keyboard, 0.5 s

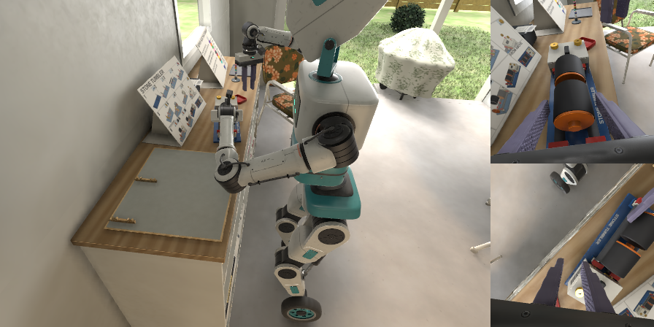R 29 573 1271, 0 100 0, -87 0 -49, 32. L -71 657 1112, -6 57 82, 100 0 7, 83. Base. Camera 750, 1 64 77, 100 -2 0

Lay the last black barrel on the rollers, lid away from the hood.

L> d21 r64 s14
